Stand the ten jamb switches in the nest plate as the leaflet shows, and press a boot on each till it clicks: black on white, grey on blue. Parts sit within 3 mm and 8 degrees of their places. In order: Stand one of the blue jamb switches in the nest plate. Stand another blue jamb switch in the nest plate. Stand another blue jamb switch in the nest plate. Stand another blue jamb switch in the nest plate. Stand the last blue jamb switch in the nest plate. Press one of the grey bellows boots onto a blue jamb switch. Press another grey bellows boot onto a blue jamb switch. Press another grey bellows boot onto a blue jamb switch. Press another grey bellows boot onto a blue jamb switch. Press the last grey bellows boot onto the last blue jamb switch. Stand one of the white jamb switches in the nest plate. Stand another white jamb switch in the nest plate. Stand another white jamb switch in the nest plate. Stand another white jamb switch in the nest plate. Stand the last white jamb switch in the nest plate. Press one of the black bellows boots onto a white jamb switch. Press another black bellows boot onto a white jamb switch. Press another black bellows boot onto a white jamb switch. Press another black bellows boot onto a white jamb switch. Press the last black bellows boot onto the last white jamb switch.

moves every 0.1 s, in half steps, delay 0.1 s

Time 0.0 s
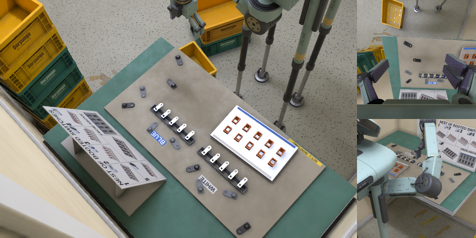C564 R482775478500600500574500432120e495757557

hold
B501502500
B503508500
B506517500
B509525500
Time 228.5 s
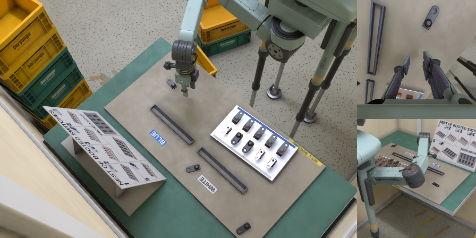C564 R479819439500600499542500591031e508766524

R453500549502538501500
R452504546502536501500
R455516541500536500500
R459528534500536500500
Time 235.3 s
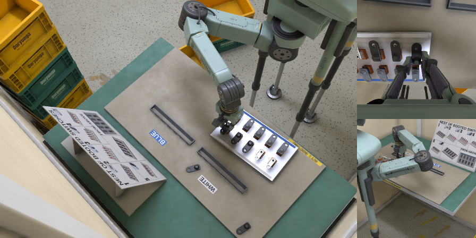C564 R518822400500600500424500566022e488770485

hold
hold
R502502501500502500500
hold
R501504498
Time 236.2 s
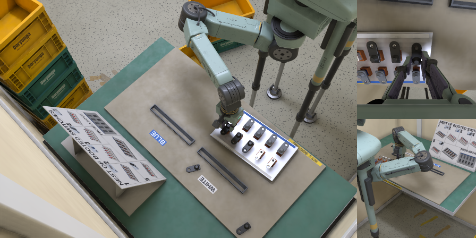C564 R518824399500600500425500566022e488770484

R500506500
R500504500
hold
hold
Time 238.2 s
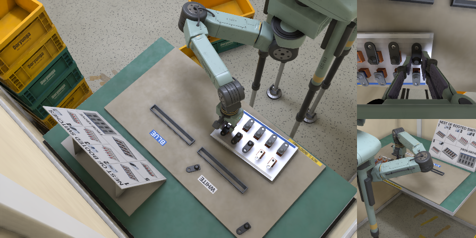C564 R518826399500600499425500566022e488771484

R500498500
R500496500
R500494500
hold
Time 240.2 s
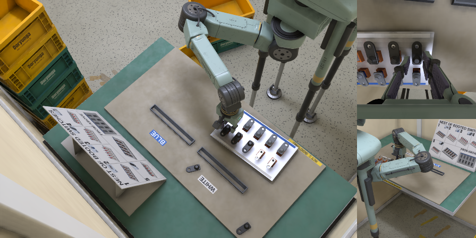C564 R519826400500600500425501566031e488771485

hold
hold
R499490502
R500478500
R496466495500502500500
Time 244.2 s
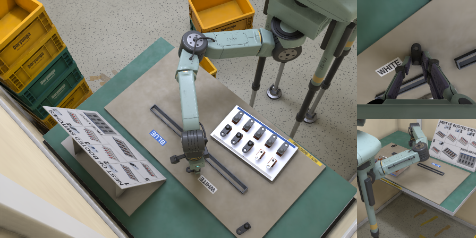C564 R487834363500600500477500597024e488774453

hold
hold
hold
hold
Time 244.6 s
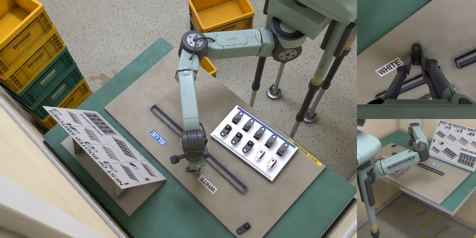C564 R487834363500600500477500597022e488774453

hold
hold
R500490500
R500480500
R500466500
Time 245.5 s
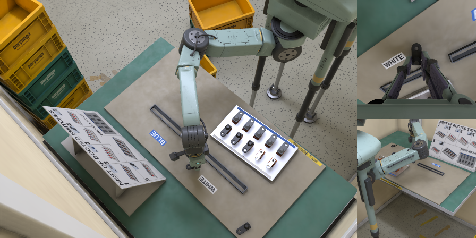C564 R488824363500600500474500597022e489769453

R572482512500478500500
R585496513501476498500
R587500514501476498500
R584498515501478498500
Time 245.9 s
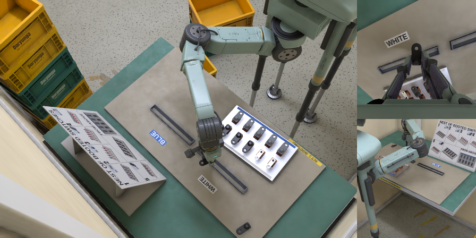C564 R502818365500600500459500591022e490765454

R588498517501476498500
R586498516501476498500e502500489
R589498515500476500500e502500485
R589500515500478500500
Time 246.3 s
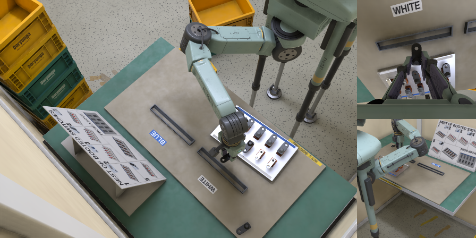C564 R520818368500600500444500583022e491764453

R586502516501476498500
R580500515501478498500
R575500514501480498500
R558508511501484498500
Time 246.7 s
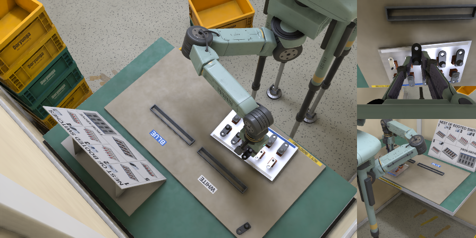C564 R539818372500600500430500572022e492762449

R540520507501490498500
R520526502
R506522501498498499500
R502512501
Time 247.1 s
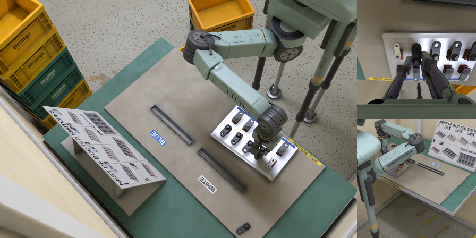C564 R548821373500600500425500566022e493763445

hold
hold
R496502500
hold
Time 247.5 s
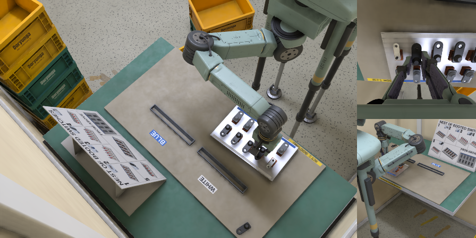C564 R548823373500600500425501566022e493764445

R496504500
R498508499
R498510499
R500508500
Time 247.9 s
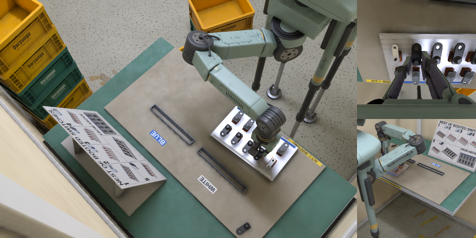C564 R547824373500600500425500566022e492764445

hold
hold
hold
R500502500500502500500
R502502501
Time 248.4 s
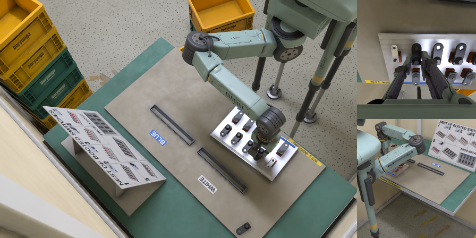C564 R547825373500600500425501566022e492765445

R502504501
hold
R500504500
R500506500
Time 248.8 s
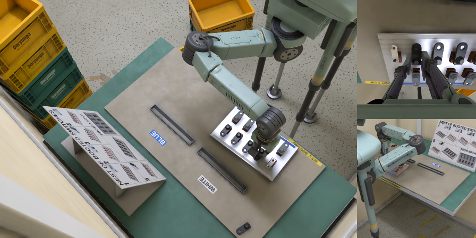C564 R547825373500600500425501566022e492765445

R500506500
R500508500
hold
R499508502
R499510502
hold
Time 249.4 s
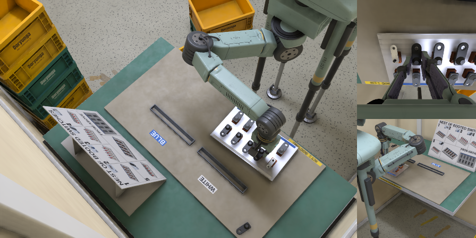C564 R547826373500600499425501566022e492765445

hold
R498504499
R498500499
R498496499
R500492500
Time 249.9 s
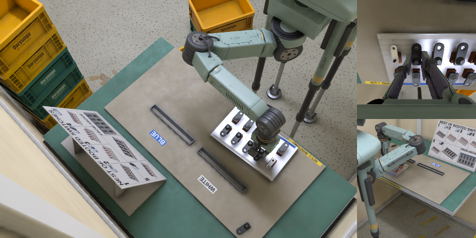C564 R547826373501600500425501566022e492765445

R500492500
R500494500
hold
hold
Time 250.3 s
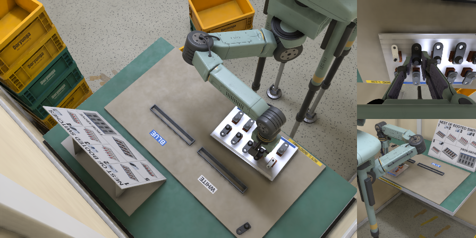C564 R547824373500600500425501566022e492764445

hold
R500504500
R500508500
R501508503
R501506503
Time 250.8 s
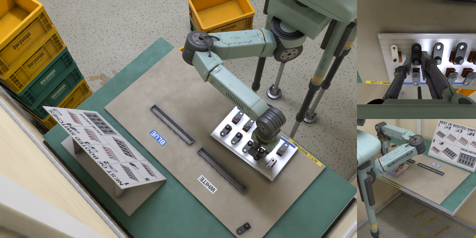C564 R547825373500600500425501566022e492765445

R500504500
hold
hold
R500502500500500500514
R500502500500500500509
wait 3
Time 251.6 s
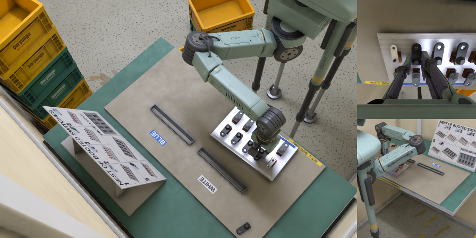C564 R548826373500600500425501566022e492765445

hold
hold
hold
hold
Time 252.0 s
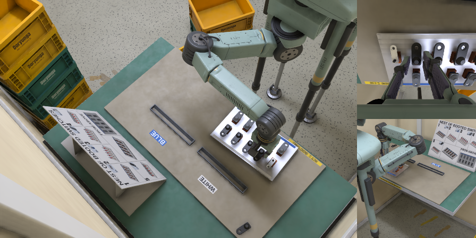C564 R548826373500600500425501566031e492765445

hold
R500488500
R500476500
R498466492
R494464478500502500500
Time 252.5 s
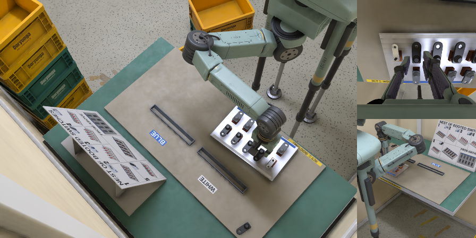C564 R547823373500600500425501566031e493764446

R487476451500506500500
R483492427500508500500
R478502415500510500500e520510440
R478504415500510500500e521514441
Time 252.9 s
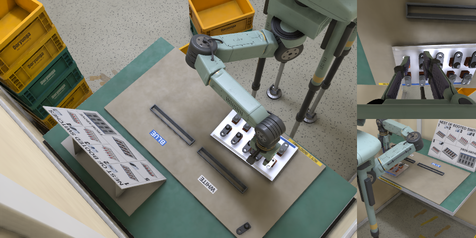C564 R545819362501600500428500570031e495762439

R477502414499510502500e526510441
R476500411499510502500
R479500411497510501500
R481502410497510501500
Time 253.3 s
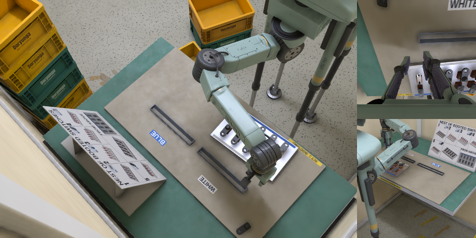C564 R539819343501600501434500575031e501764426

R479500411499510502500
R475498413499510502500
R473498412497510501500
R474502410497512501500
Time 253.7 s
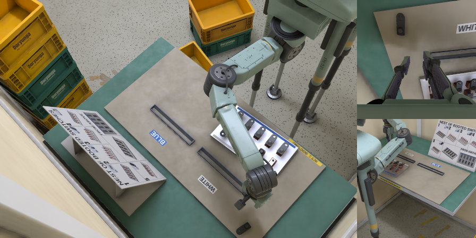C564 R535818324501600501439500579031e510767412

R480516421499510502500
R484530433498508503500
R489544459496508502500
R493550484
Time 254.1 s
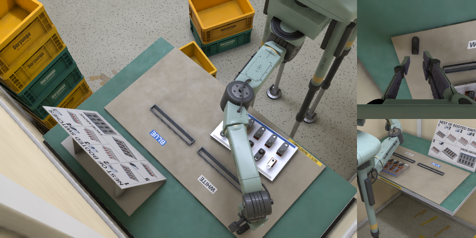C564 R531822308500600501445500584031e523772398

R498542496
R498530499
R500516500
hold
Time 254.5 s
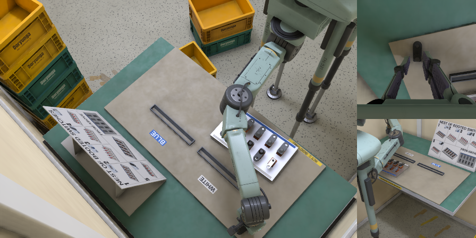C564 R530830308500600500446500584031e523776398

hold
hold
R498502499500502500500
R497506501
R497508501500502500500
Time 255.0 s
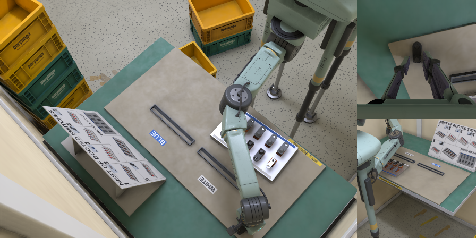C564 R530831308500600499447500585031e522776398

R499508502
R500506500
R500508500
R500508500
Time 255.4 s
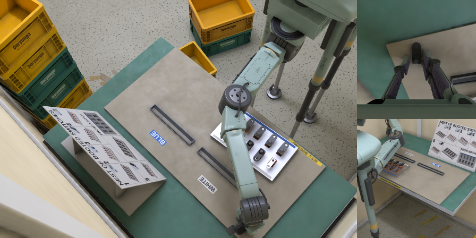C564 R530833308500600499447500585031e522777398

R500508500
hold
hold
hold
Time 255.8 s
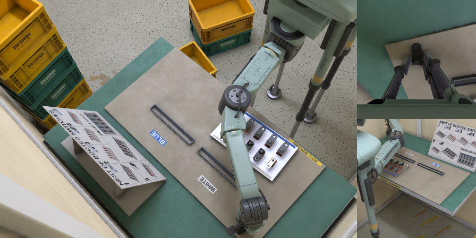C564 R530834308500600499447500585031e522778398

R500500500500500500481
hold
hold
hold
hold
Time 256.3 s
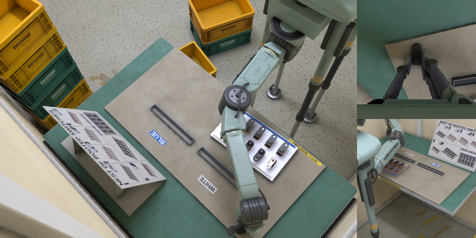C564 R530834308500600499447500585023e522778398

hold
hold
hold
hold
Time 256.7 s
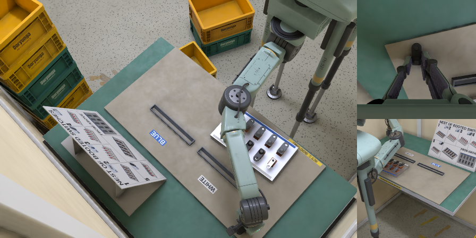C564 R530834308500600499447500585022e522778398

hold
R500490500
R500478500
R502462501
R502450504
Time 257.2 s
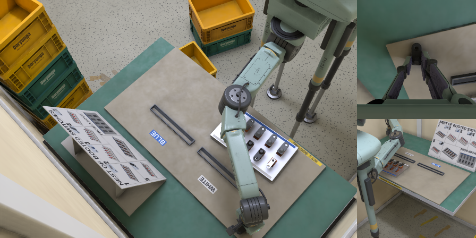C564 R530832308500600499447500585022e522777398

R504442514500496500500
R510440527500492500500
R523460548501490498500
R534486564503488499500
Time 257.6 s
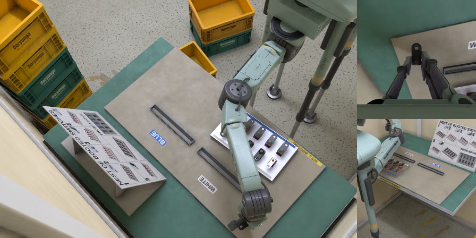C564 R531820311500600499445501584022e521770400

R538500574503488499500
R539500579501490498500
R539500583501490498500
R539502583503488499500
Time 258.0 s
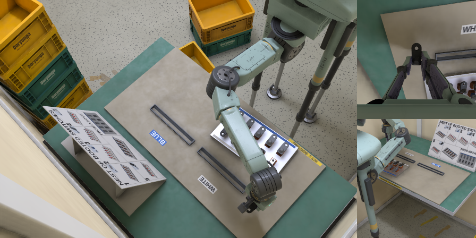C564 R538818326500600499438501579022e511766412

R539502579503488499500
R539500576501488498500
R537500578501488498500
R538502581503490499500e478498538
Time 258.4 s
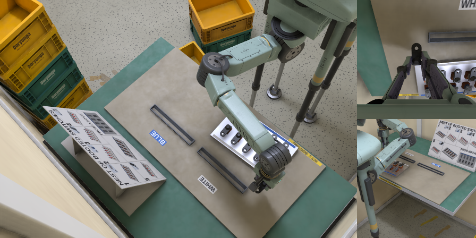C564 R547818343499600499432501573022e504763423

R540500577503490499500
R538500574501490498500
R529508557501492498500
R520518540503494499500
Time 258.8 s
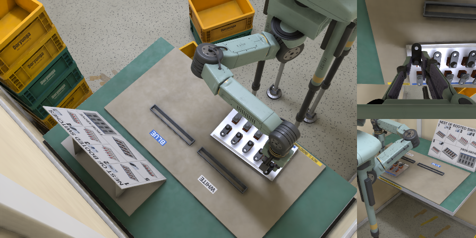C564 R555818359499600499426500568022e499761431

R511524521
R503522506
R500514500501500498500
hold
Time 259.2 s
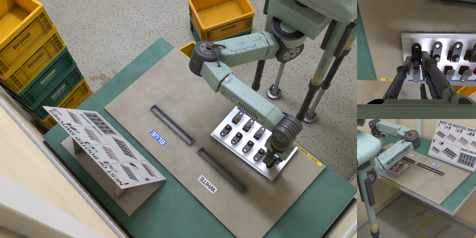C564 R557822365499600500424500566022e498762433

hold
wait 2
R499500502
R499504502
R499506502
